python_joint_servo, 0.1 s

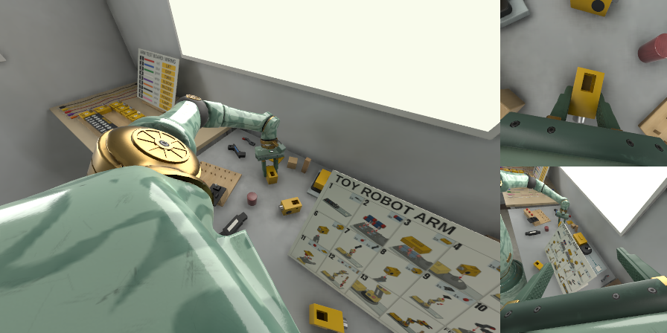R joints 106 58 -45 92 -86 106 -87, 480 -233 557, 22 82 -53, 91 3 42, 110. L joints 61 70 -73 76 -100 86 -132, 443 449 26, -10 -37 -92, -97 26 0, 38. Torso joints 255. Base. Head 62 47. Camera 140 71 570, 33 60 -73, 88 -48 0
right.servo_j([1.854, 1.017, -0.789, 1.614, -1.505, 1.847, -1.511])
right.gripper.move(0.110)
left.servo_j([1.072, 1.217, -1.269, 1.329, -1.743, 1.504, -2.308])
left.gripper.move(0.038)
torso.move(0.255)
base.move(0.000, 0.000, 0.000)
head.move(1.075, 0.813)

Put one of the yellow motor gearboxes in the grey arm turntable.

left.servo_j([1.084, 1.228, -1.267, 1.345, -1.749, 1.520, -2.304])
left.gripper.move(0.028)
